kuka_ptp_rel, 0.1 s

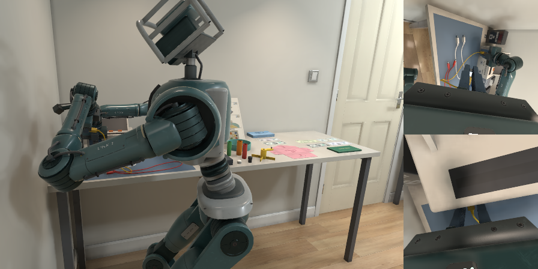R joints 54 65 -56 93 -120 93 -82, 474 -454 44, 8 -26 -96, -97 -26 -1, 26. L joints 66 2 -59 104 56 -80 96, 414 -167 218, 26 -66 -71, 7 -72 69, 7. Torso joints 325. Base. Camera 57 863 460, -8 -97 -24, -100 7 3

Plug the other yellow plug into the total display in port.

R: PTP_REL {A1 0.36, A2 0.14, A3 0.17, A4 0.62, A5 0.27, A6 0.69, A7 0.27}
L: GRIP(0.0)
